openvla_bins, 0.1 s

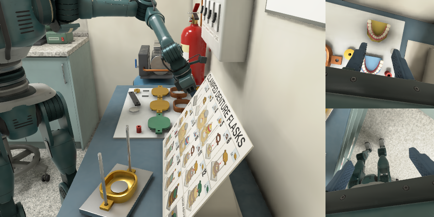R -446 -100 493, 0 90 43, -76 28 -58, 110. L 134 -25 966, 49 80 35, -2 41 -91, 50. Base. Camera 1347, 0 -90 -43

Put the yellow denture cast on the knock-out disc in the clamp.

128 128 128 128 128 128 255 139 135 133 129 127 124 116 128 128 128
